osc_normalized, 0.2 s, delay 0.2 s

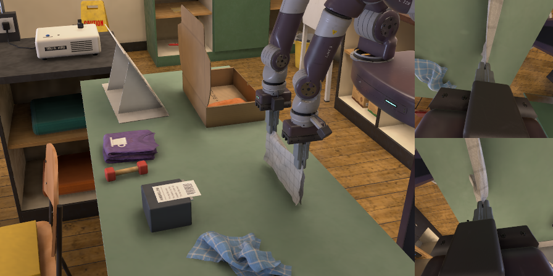R 407 -126 136, 0 0 -100, 100 1 0, 2. L 408 86 136, 0 0 -100, -100 1 0, 2. Base. Camera 924 1137 815, -22 -86 -47, -97 25 -1

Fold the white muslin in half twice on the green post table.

[0.069, 0.007, -0.068, 0.000, 0.000, 0.000, 0.95, 0.068, 0.000, -0.073, 0.000, 0.000, 0.000, 0.98, 0.000, 0.000, 0.000]
